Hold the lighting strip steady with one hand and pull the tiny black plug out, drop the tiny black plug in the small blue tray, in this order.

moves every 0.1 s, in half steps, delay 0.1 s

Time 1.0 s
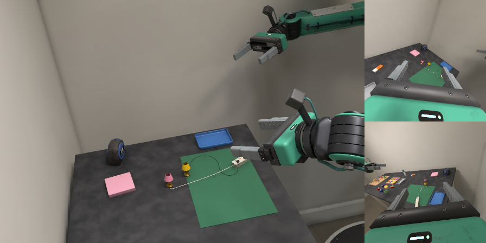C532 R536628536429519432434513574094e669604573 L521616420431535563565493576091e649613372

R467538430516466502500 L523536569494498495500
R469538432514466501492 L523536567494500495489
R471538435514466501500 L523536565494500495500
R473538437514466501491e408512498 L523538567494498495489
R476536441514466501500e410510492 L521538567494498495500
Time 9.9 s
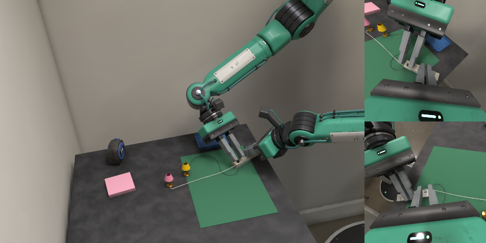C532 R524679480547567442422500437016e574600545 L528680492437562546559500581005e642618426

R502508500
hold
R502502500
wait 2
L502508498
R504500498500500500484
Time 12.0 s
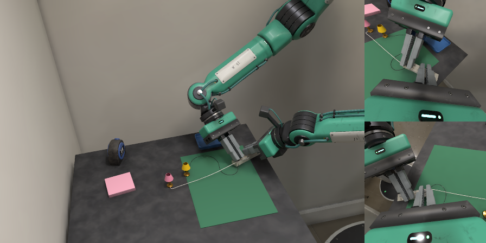C532 R524678480547568443422500437007e575601546 L528679492436561547559501581005e642618426

R496468500 L505516494
R497478508
R499488506
hold
hold
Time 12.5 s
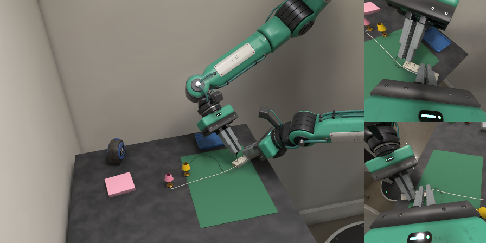C532 R523673481547567442422500437007e575600549 L528680492437562546559500581005e642618426

hold
R500498502500506500500 L504506496
R497496506500512500500 L507502495
R494494515500522500500 L509496493
R491494523500532500500 L513486491
R487492529500536502500 L515476492e520500504
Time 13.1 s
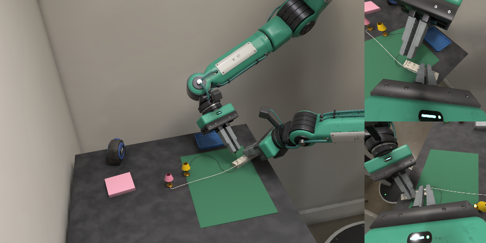C532 R522673483542567438417500444007e578601553 L528680491437563546559500581005e643618426

R486492533500536502500e542514537 L515472492e521500506
R486492537498536500500 L513472489e521500508
R484496538498538500500 L513474487500500500505e521500506
R484496536500536502500 L513472491
R484498536500536500500 L513472489500500500509
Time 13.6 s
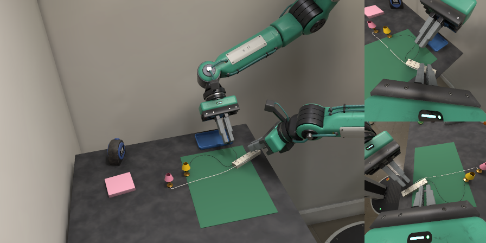C532 R517671492518567427403500476007e590604564 L532673489438563546559500580010e650618427

R484500536500536500500 L513472489
R484502536500536502500 L515474490500500500508
R486502537500536502500 L513474491
R486504539500536500500 L513472491500500500508
R484510538500536500500 L515472492
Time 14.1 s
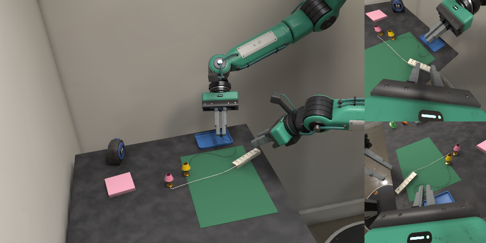C532 R512672503492567426401500511007e601606572 L535666486438563546559500580027e656618427

R484516536500538500500 L515472490500500500508e513502491
R486520533500538502500 L513472489
R489524527500536502500e536516488 L513474491500500500508
R492524519500536502500 L513476491
R495522512500534500500 L511480491500500500508
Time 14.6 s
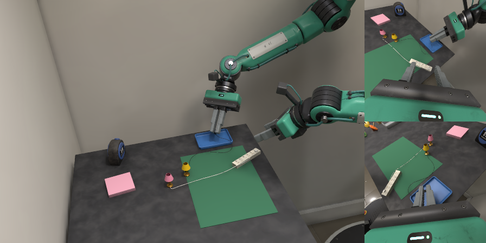C532 R508677512467566433410500544007e610608573 L539659484438564546559500580051e660619426

R497516506500526500500 L509484495
R498508502500516500500 L506490497
R500504500500508500500
hold
hold
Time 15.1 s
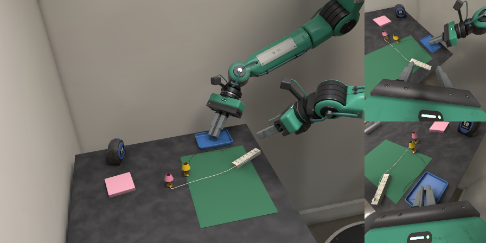C532 R506681514454566441421500561007e615611570 L540656483438564546559500580059e662618426

hold
R502498498500500500517
hold
hold
hold
R504490498
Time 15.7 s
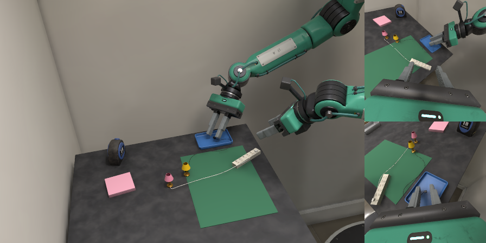C532 R506681515454566441421501562024e615611570 L540656483438564546559500580059e662618426

R506476501
R516452498502500500510
R529426491
R544414481500500500515e543492531
R554414470e548496519
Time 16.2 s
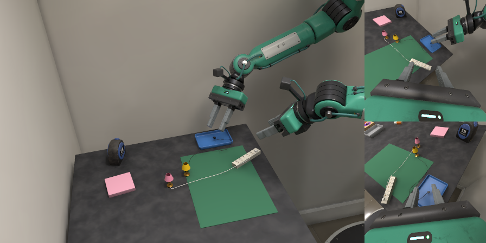C532 R510671514454567441421500562034e619609576 L540656483438564546559500580059e662618426

R550430467500498500513
R535456474
R518478482
R507492491
hold
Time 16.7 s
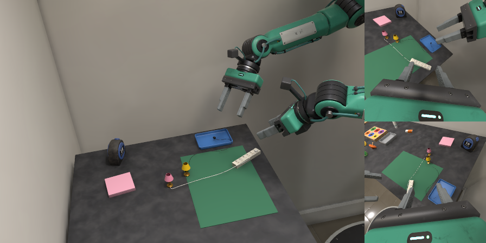C532 R520656508454567441421500561060e629608579 L540656483438564546559500580059e662618426

hold
hold
hold
hold
hold
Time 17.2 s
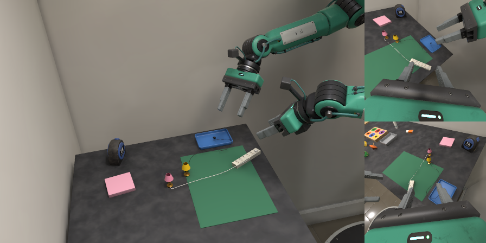C532 R520656508455567441421500561060e629608579 L540656483438564546559500580059e662618426

hold
hold
hold
hold
hold
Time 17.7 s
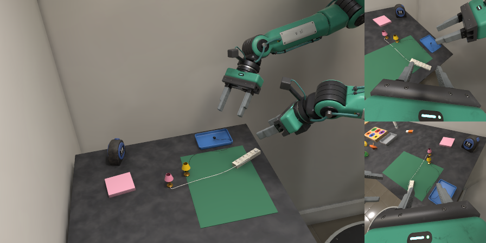C532 R520656508455567441421500561060e629608579 L540656483438564546559500580059e662618426

done
